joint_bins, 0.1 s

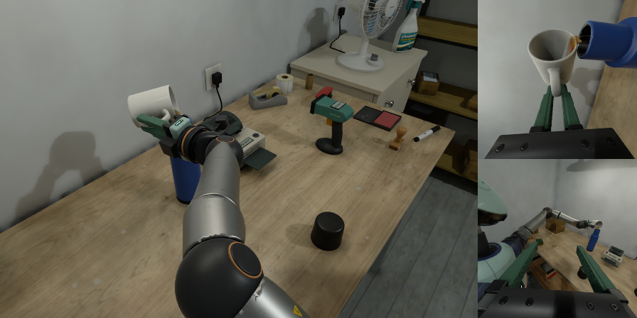R joints 76 24 1 117 -66 90 9, 283 -88 420, 1 98 -18, 100 0 4, 80. L joints -41 134 24 76 -145 52 23, 636 593 288, 68 72 -11, 5 -19 -98, 14. Torso joints 280. Camera 25 432 672, 78 -5 -63, -7 -100 0

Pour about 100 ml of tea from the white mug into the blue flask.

128 128 128 128 128 128 128 255 128 128 127 128 126 128 128 0 128
